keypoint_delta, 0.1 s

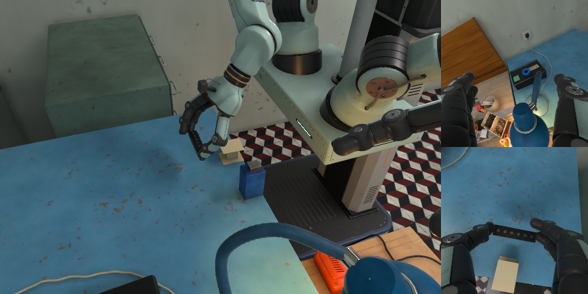R -60 582 690, -52 83 -19, -44 -7 90, 76, tips 0 -51 177, 15 40 178, -15 55 178. L 172 260 250, -83 47 -29, -15 32 94, 152, tips 0 92 177, 15 -91 178, -15 -91 178. Camera 676, 0 66 75, 100 0 0

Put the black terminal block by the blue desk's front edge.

R514496552493501517508502489t500512499i500498500m500483499 L500500500500500500500500500
